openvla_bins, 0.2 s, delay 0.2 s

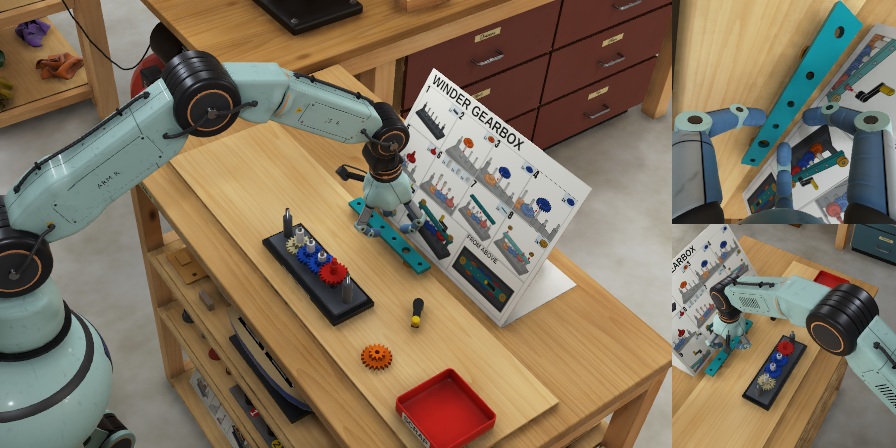R 103 5 1694, 9 66 74, 82 -47 32, 45, tips 0 -30 135, 27 15 134, -26 15 134. Base. Camera 1222, 2 -72 -69

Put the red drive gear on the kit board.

110 135 102 125 125 131 50 128 128 128 128 128 128 128 128 128 128 128 128
